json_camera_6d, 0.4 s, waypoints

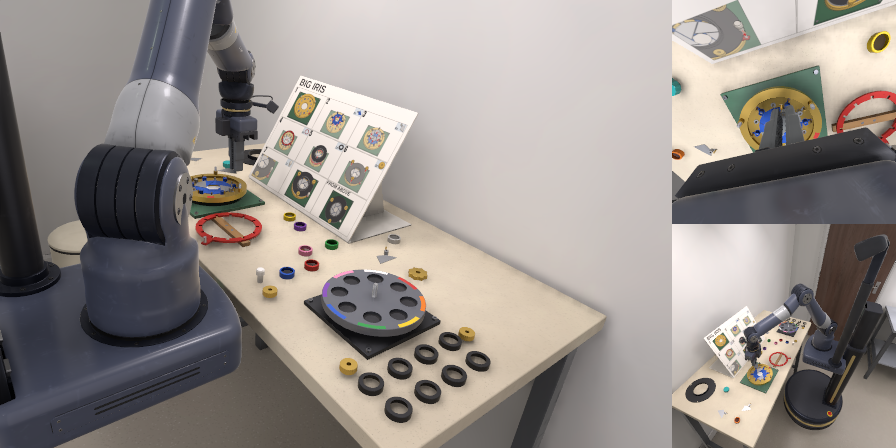R -235 -140 1141, -9 90 42, 64 38 -67, 8. Base. Camera 468, 9 -90 -43
{"arm": {"position": [-0.235, -0.140, 1.141], "rotation": [0.765, -0.209, 0.610, 0.638, 0.376, -0.672], "gripper": 0.008}, "base": [0.000, 0.000, 0.000]}

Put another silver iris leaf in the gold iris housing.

{"arm": {"position": [-0.254, -0.127, 1.160], "rotation": [0.772, -0.198, 0.604, 0.628, 0.384, -0.677], "gripper": 0.000}, "base": [0.000, 0.000, 0.000]}
